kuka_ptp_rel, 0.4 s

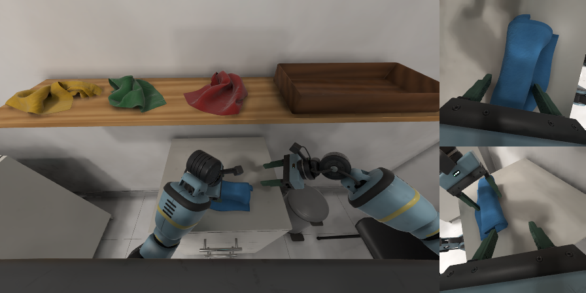R joints 52 54 -42 112 -92 51 -41, 471 -171 841, 23 74 -63, 95 -30 0, 66. L joints 42 -7 -32 106 7 -109 -61, 442 -1 794, 18 -20 -96, -97 10 -21, 86. Torso joints 418. Base. Head 0 49. Camera 186 0 1323, 66 0 -75, 0 -100 0

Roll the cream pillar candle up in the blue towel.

L: PTP_REL {A1 -0.18, A2 -0.17, A3 -0.09, A4 0.24, A5 0.12, A6 -1.23, A7 0.31}
L: GRIP(76.0)
